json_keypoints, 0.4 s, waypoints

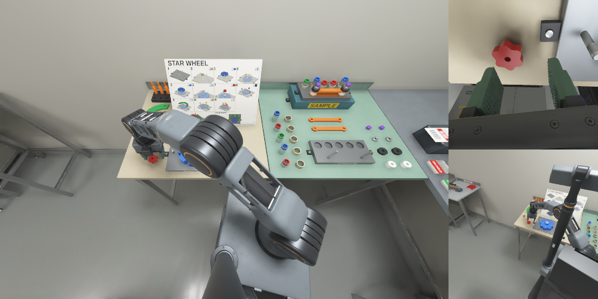R 244 538 59, -12 6 -99, 32 -94 -9, 58. Base. Head 12 60. Camera 5 180 638, 49 10 -87, 21 -98 0
{"arm": {"points": [259.0, 530.9, 177.4, 232.0, 574.4, 62.2, 257.0, 501.3, 54.8]}, "base": [0.0, 0.0, 0.000], "head": [0.210, 1.049]}

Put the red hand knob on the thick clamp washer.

{"arm": {"points": [239.4, 561.7, 165.8, 219.7, 594.9, 45.7, 258.5, 527.6, 45.9]}}
